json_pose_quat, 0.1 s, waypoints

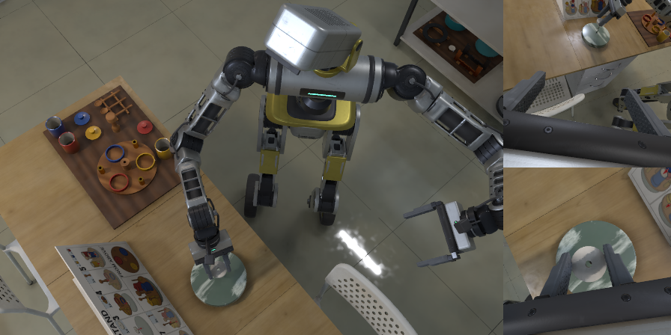R 533 -231 123, 44 25 -86, 49 -87 0, 44. L 467 248 380, 16 -75 -65, -97 -24 3, 110. Base. Camera 864 -127 1511, -43 -3 -90, -10 99 2
{"right": {"position": [0.533, -0.231, 0.123], "rotation": [0.067, -0.934, -0.242, -0.253], "gripper": 0.044}, "left": {"position": [0.467, 0.248, 0.380], "rotation": [0.271, 0.720, -0.552, 0.322], "gripper": 0.110}, "base": [0.000, 0.000, 0.000]}

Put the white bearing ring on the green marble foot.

{"right": {"position": [0.533, -0.233, 0.121], "rotation": [0.067, -0.934, -0.243, -0.255], "gripper": 0.041}}
